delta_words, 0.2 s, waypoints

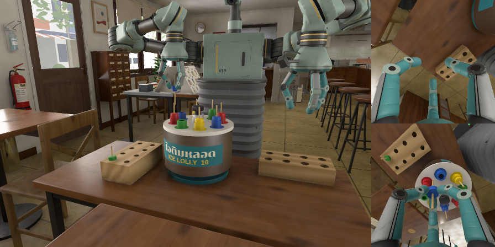R -40 90 899, -1 100 -1, 100 1 9, 20, tips 0 -19 146, 15 9 146, -16 9 146. L 316 121 635, 0 100 0, -78 0 63, 56, tips 0 36 147, 31 -18 147, -31 -18 147. Base. Camera 1129, 0 25 97, 100 1 0

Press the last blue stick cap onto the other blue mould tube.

R right 23 down 22 away 17 tipright 1 close 15t500514493i483490490m519490489 L right 0 close 1t500500500i500500500m500500500 B501501499
